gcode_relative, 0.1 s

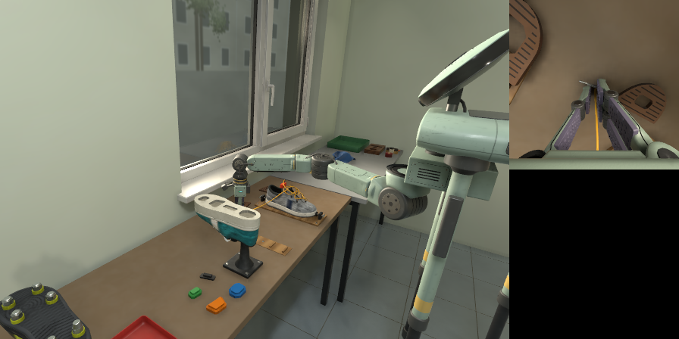R 896 -22 777, 0 1 -100, 63 -78 0, 10. Base. Camera 159 1002 1439, 51 -79 -33, -83 -55 3

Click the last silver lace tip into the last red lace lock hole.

G91 G1 X0.0 Y0.0 Z0.0 A0.0 B0.0 C0.0 S0.0
